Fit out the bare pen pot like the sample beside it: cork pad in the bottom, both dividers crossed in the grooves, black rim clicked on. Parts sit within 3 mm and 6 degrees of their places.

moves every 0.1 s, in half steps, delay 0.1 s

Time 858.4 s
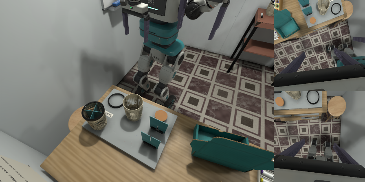C551 R496607434500600500424500565128e448544492 L557578388500600500424500565128e620532423

hold
B504500503
B513500511
B526500521
B538501531
L500502496 B549502540
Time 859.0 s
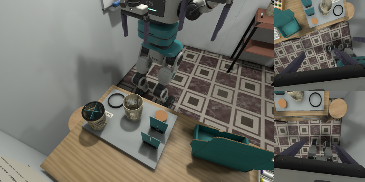C551 R495607427500600499421500562128e445544485 L558578383500600500421500562128e619532421

B556503546
B560503550
R501500498 B562503551
R503500499 B561503550
B556502547
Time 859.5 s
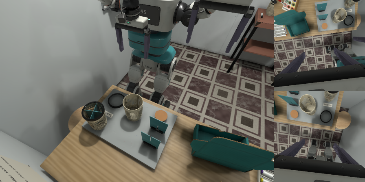C551 R493607389500600500411500545128e433544433 L564578359500600500411500545128e617532409

B549502542
B540502534
B529501524
R499500502 B517500514
L498498504
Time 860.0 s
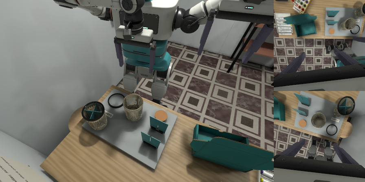C551 R496607369500600500406500534128e431544407 L569578347500600501406500535128e616532402

R498498504
hold
hold
hold
R500500500
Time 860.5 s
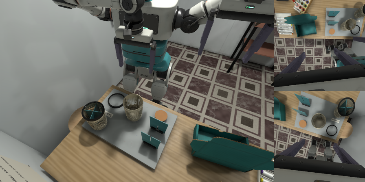C551 R496607369500600500406500534128e431544406 L569578347500600500406500534128e616532402

hold
hold
R498498490496502491460
R496496482491504482460
R491494475488506476460
R491490470488506471500
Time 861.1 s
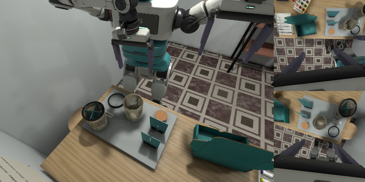C551 R495606365511599494408513536128e423546407 L569578347500600500406500534128e616532402

R492490469487506468500
R493490467486508470460
R492490469486508470460
R492488469485508469460
R492488469485506469474
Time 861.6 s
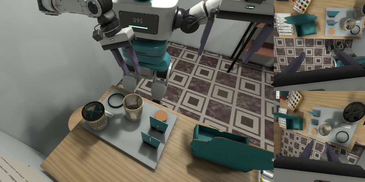C551 R493604357536591481417541539039e409553412 L569578347500600500406500534128e616532402

R490488468486506470500
R489488469486508470500e454534528
R491488470488506471500
R492490476490504477500
R496494482492504485500
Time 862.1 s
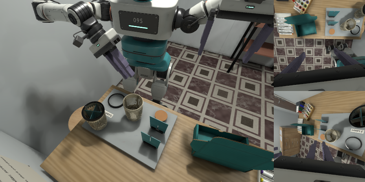C551 R490600349558575468434566536024e396563418 L569578347500600500406500534128e616532402

R497496492496502491500
hold
hold
hold
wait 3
L502502501499500502500
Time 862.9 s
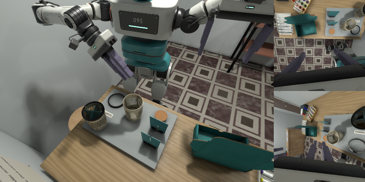C551 R490600347562571465439571535024e393566420 L569578347500600500406500534128e616532402

L506504501500500504500
L508506502498500508500e517512511
L510508503497500510500e520514517
L509510505498502512500e525520517
L507512504497502514500e529526518
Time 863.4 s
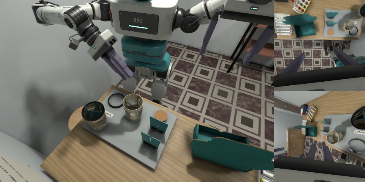C551 R490600347562571465439571535024e393566420 L571580348492600499407493535128e621536405

L506516505496504516500e531532519
L503520506496506520500e533538519
L496522507497506523500e535546516
L489522508496508525500e534550513
L482524509494512524500e533556510
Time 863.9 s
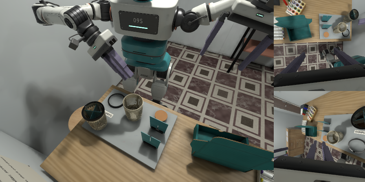C551 R490600347562571465439571535024e393566420 L571585349474597496411478539128e629544409

L474524507493514526500e529560504
L467524507494518529500e526566498
L461524506494520529500e523570492
L457524505493522526500e516568483
L455524504492526523500e508566472
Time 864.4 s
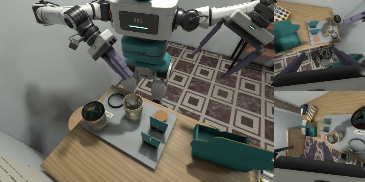C551 R490600347562571465439571535024e393566420 L561592351448585497429458557128e637566408

L454524501492528520500e503566468
L454526496491530518500e498562461
L455530495489532512500e489554451
L455530492489536508500e480548447
Re502496501 L454532494488538505500e474538441
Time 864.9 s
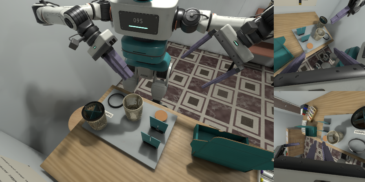C551 R490600347561571465439571535024e393566420 L549599351436577508456456578128e635582396

L451532495486538502500e472526442
Re502498501 L446528494483542498500e464514436
L446528496482542495500e459502436
L449524498481540492500e459492440
Re500498500 L454524501481540488500e456482445
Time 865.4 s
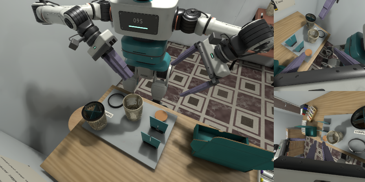C551 R490600347561571465439571535024e393565421 L535607350444580520490469595128e625585380

Re500500500 L460522499479540484500e456472450
L466518496479538484500e455466456
L473516495480534483500e460458465
L480514492479532480500e459454470
L486512488479530480500e459454474
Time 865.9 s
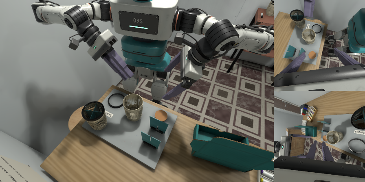C551 R490600347561571465439571535024e393565421 L526612349463591521519485597128e615577370

L494510486479528480500e463456480
L499506484482524479500e466454487
L504502484483520480500e470452493
L507500483485518481500e475458496
L508498484486516484500e476460499
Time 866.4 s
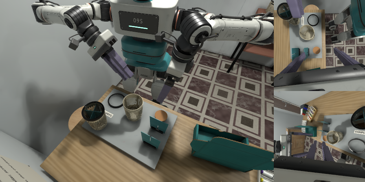C551 R490600347562571465439571535024e393565421 L526614345486598510540496592128e605564365

L508496484488512485500e481464501
L508496484489510487500e483470502
L508496489492508489500e487478502
L506496492495506493500e492484503
L503498495496502495500
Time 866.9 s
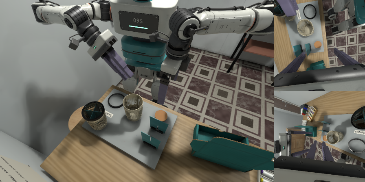C551 R490600347562571465439571535024e393565421 L528613341499600501549499587128e599556365

hold
L500500500
hold
hold
L498528499500500500460
L496558498500500500460
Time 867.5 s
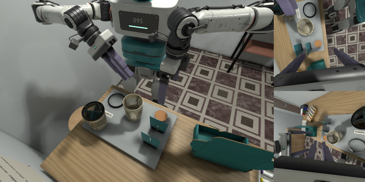C551 R490600347562571465439571535024e393565421 L528613340500600500550500587128e599554365

L496578495500500500460
L494586495e498530487
L493590496500500500460e495526488
L493590496
L493590496
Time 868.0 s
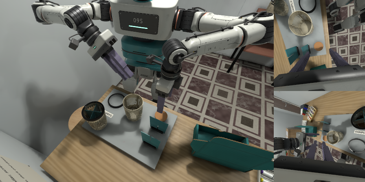C551 R490600347562571465439571535024e393565421 L526638339501600500550500587088e597564361

L495586497
L498576499
L500560500e497520494
L500534500
hold
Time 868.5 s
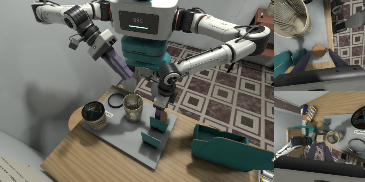C551 R490600347562571465439571535024e393565421 L526656339500600500550500587082e596571358

L500500500
hold
L500502500
L500518500
R499500497 L500534500500500500468
R492502489 L500526500
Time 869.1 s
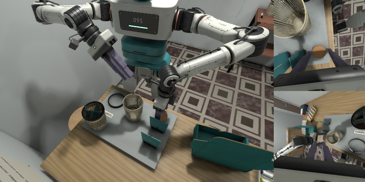C551 R490600347562571465439571535024e393565421 L526659339500600500550500587082e596571358

R486502484 L500504500501500503500
R489500487 L498470499502500505500
L497440501504500509500
R500500500 L495428504510500516500
L493428505516500526500e542492524
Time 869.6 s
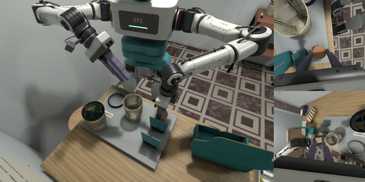C551 R488600345562570465439571535024e393566420 L525651339492600504550501587062e600571361

L491430504518500530500e542494527
L489428503518500530500
L481428506518500530500
L470430505517500532500
L453432503517500532500
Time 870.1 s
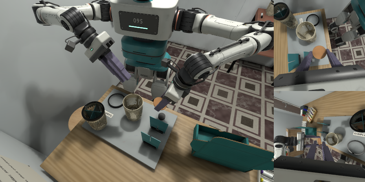C551 R487600345562571465439571535024e393567420 L521633340467593518549500587062e608571365

L436432501517500532500
L420436501518500530500e468498479
L411440501516500529500e459498474
L419450500514500525500e460498477
L435460500510500519500
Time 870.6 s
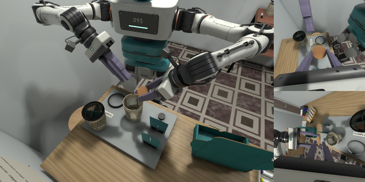C551 R488600345562571465439571535024e393566420 L502615341444576533550500587062e603571362

L464476499505500512500
L488494501
L500500500
hold
R501504498
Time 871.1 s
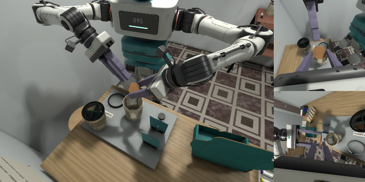C551 R488600345562571465439571535024e393566420 L495611341438570535550500587062e598571359

R513518493
R525532486
R530534482
R526530484
R515518492499500502500
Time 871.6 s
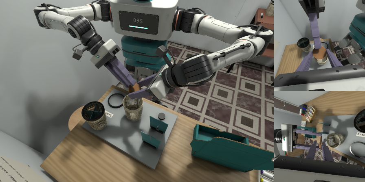C551 R493607341562571465439571535024e397569415 L495611341438571535550500587062e598571359

hold
hold
R498500499500500500476
hold
hold
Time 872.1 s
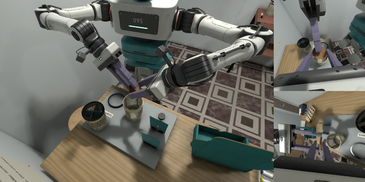C551 R494608341561571465438570535022e397569415 L495611341438571535550500587062e598571359

hold
R504494500 L496502503
hold
hold
hold
L497502501500500500524
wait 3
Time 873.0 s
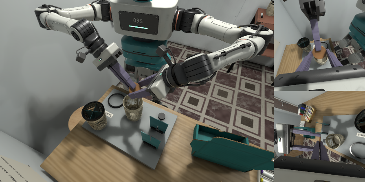C551 R493608341560572465438569536004e398569415 L495611340439571535550501587062e598571359

hold
L499502502
R498504499503500504500 L513488493
R500512500508500511500 L534464477499500497500
R502518501510500519500 L546468459496500491460
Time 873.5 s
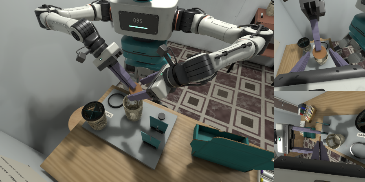C551 R494608341560573466437569536004e398569415 L497609340439571535550500587086e598571360

R500524500512500524500 L542498445489500478460
R498526499514500525500 L532526440485500469460
R497526501516500526500 L524538441481500467460e458470489
R499526502515500528500 L523542440481500467474
R500524500513500527500 L524540441481498467500
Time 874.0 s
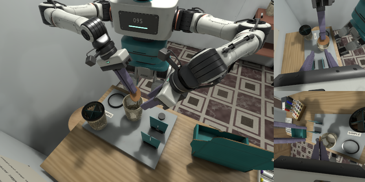C551 R494616341539590478422544544004e412561406 L507613323460588524550500587046e589564357

R498522499513502523500 L523540440481498467500
R500516500510502519500 L523538440481500467500
R499510502507500513500 L522538441481500467500
L524538442480500469500
L521532448483500473500
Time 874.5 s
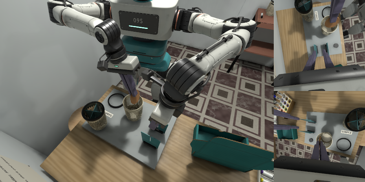C551 R493619341525596486417529548004e421559402 L513623308485598509550499587030e578562355

L515524458485500476500
L509516473490500484500
L506506489
L504502497
hold
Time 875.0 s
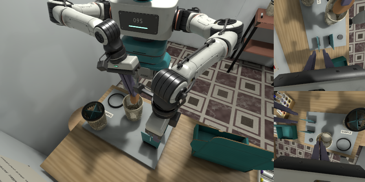C551 R493619341525596486417529547004e421559402 L516628300500600500550500587030e569563353

hold
R500532500
R503564499
R503580499
R503580499
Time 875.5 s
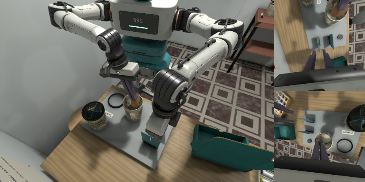C551 R494631341525596486417529548004e421564401 L516628300500600500550500587030e569563354

R501580498
R500576500
R502560501
R503540499500500500518e505514496
R501520498
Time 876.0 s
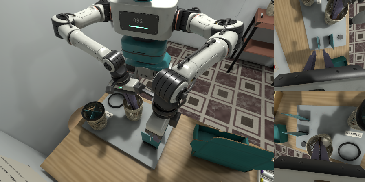C551 R494648341525596486417529547004e421572399 L516628300500600500550500587030e569563354

hold
hold
hold
hold
R499500502
R494502503504500509500
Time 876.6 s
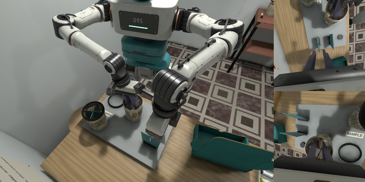C551 R494649341525596486417529547022e421572399 L516628300500600500550500587030e569563354

R490502506510500519500
R487504507514500525500
R485504508514500525500
R485498510513500523500
R487492507510500519500
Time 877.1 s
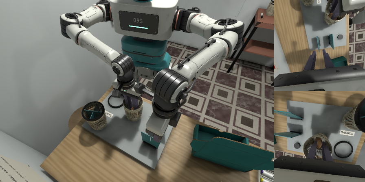C551 R491650343507600496413508549022e430570396 L516628300500600500550500587030e569563354

R494474503505500512500
R499452502
R504430497
R507418495
R509424496
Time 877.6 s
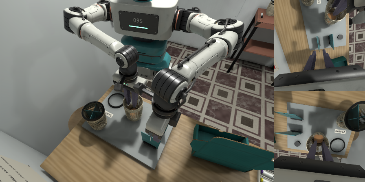C551 R490637343500600499413500550022e436565395 L516628300500600500550500587030e569563354

R508440497502500501500
R503466499
hold
hold
hold
R482492518 L484516510e493496501
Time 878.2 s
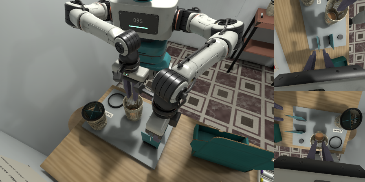C551 R491627343500600500413500550022e439559396 L516628300500600500550500587030e569563354

R462482539 L465534520
R446472555e426466533 L453544525
R440470563 L456548524
R437468564 L473546517
R436468566 L487542507500500500470
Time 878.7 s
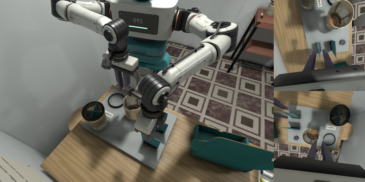C551 R479621355500600499413500550022e420552406 L507638306500600500550500587030e565566353

R436468566 L497524501
R436470566 L500504500
R436468566e437484560 L500472500
R439470565e442484562 L500442500
R450474553 L500418500
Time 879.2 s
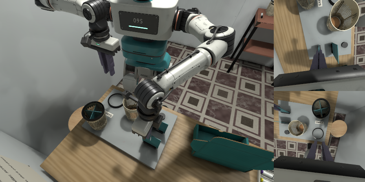C551 R464613372500600499413500550022e404549418 L506640306500600500550500587001e565566352

R464482538 L501406503
R481492519 L498402508e492454516
L492408519e491452518
L479432545500500500500
L466460573
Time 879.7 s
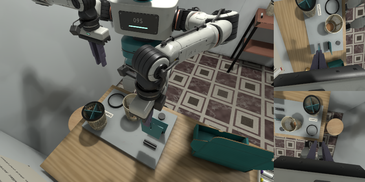C551 R455609380500600500413500550022e397548427 L505613309500600500550500587001e563553356

R500500500 L461484588
L459498591e506480510
L459502591e499480511
L460502590e493482510
L464502578
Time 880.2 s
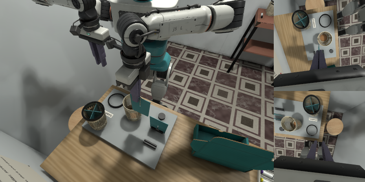C551 R455609380500600500413500550022e397548426 L495610331500600499549500587001e565549359

L473502560
L485500533
hold
L500500500
hold
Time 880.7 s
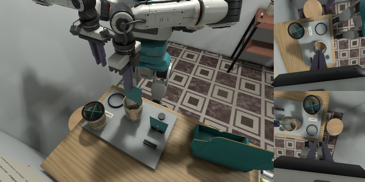C551 R455609380500600500413500550022e397548426 L489610344500600500550500587001e562546360

L500502500
L496506503499500497500
L492512507498500495500
L490520506495500493500
L491526504493500492500
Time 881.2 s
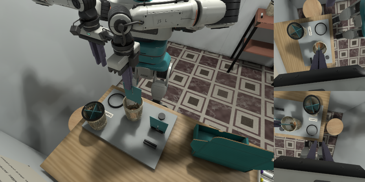C551 R455609380500600500413500550022e397548426 L488612345502600500550499587001e561547360

L493534505494500490500
L494542503496500491500e473506499
L494544503497500494500e478506500
L494540503497500496500
L496534503500500500500
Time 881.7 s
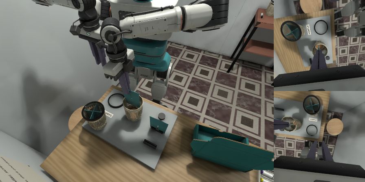C551 R455609380500600500413500550022e397548426 L486622346510599494549500587001e554548360

L500532500502500505500
L504532497504500509500
L506532497508500511500
L505534498506500510500
L505538498504500509500
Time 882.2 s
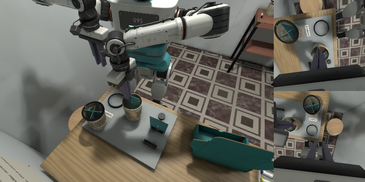C551 R455609380500600500413500550022e397548426 L486631346505600497549500587001e557553357

L504540497503500506500e514518491
L501538498503500504500e505514494
L500524500
hold
hold
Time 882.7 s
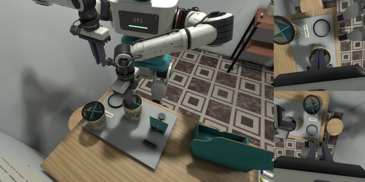C551 R455609380500600500413500550022e397548426 L487640346500600500549500587001e560558355

L501504498500500500515
hold
hold
hold
hold
hold
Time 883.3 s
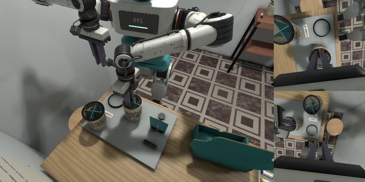C551 R455609380500600500413500550022e397548426 L487641345500600500549500587016e560558355

L499480502
L500450500
L515438488500500500514
L541450470
L561470453e552492505
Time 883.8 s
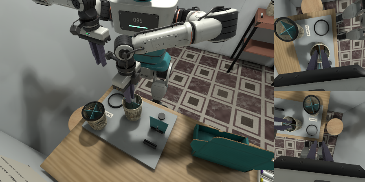C551 R455609380500600500413500550022e397548426 L490631344500600500550500587016e562555356

L572488445e558498506
L577496443e559506504
L578498442e556512505
L571498447e549512505
L557498456e534508504
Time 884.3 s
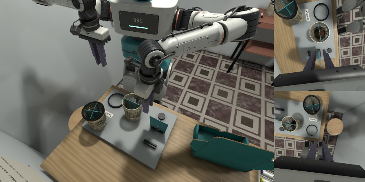C551 R455609380500600500413500550022e397548427 L510628328500600500549500587030e578555357

L537500472
L515500488
hold
L498500499
hold
